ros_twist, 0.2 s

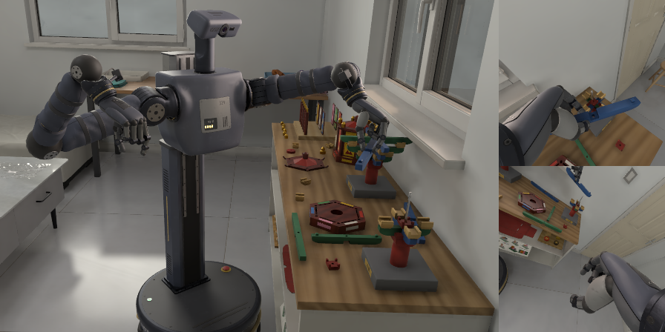R 341 -401 332, 0 0 -100, 82 57 0, 29, tips 15 17 124, 15 77 125, 7 44 74, -10 40 66, -21 39 60. L 669 134 332, 20 -35 -91, -86 -51 1, 5, tips 15 -34 124, 15 -61 125, 7 -45 62, -10 -43 56, -22 -42 51. Base. Camera 1368 -827 694, -74 58 -35, 61 79 3

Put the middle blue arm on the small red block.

right_twist: {linear: {x: 0.000, y: 0.000, z: 0.000}, angular: {x: 0.00, y: 0.00, z: 0.00}}
right_gripper: {position: 0.029}
right_thumb: {thumb_x: 0.000, thumb_y: 0.000, thumb_z: 0.000}
right_index: {index_x: 0.000, index_y: 0.000, index_z: 0.000}
right_middle: {middle_x: 0.000, middle_y: 0.000, middle_z: 0.000}
right_ring: {ring_x: 0.000, ring_y: 0.000, ring_z: 0.000}
right_little: {little_x: 0.000, little_y: 0.000, little_z: 0.000}
left_twist: {linear: {x: 0.225, y: 0.049, z: -0.060}, angular: {x: -0.06, y: -0.04, z: 0.70}}
left_gripper: {position: 0.000}
left_thumb: {thumb_x: 0.000, thumb_y: 0.000, thumb_z: 0.000}
left_index: {index_x: 0.000, index_y: 0.000, index_z: 0.000}
left_middle: {middle_x: 0.000, middle_y: 0.000, middle_z: 0.000}
left_ring: {ring_x: 0.000, ring_y: 0.000, ring_z: 0.000}
left_little: {little_x: 0.000, little_y: 0.000, little_z: 0.000}
cmd_vel: {linear: {x: 0.000, y: 0.000}, angular: {z: 0.00}}
